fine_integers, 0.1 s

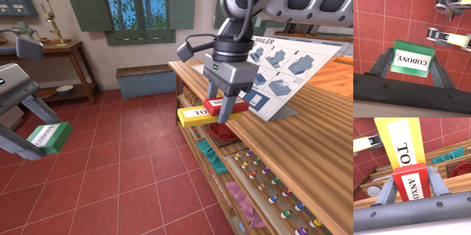R 350 -180 152, 0 0 -100, 100 0 0, 53. L 350 182 152, 0 -21 -98, -100 0 0, 68. Base. Head -14 38. Camera 124 -21 331, 76 -19 -62, -24 -97 0
35017,-18004,15235,22228,22198,-9,5341,34968,18213,15240,21137,-21139,2219,6768,0,0,0,-2471,6621

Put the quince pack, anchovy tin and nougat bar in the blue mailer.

34948,-18104,15356,22226,22198,-5,4997,34921,18203,15294,21141,-21145,2237,6391,-91,-3,-953,-2467,6620
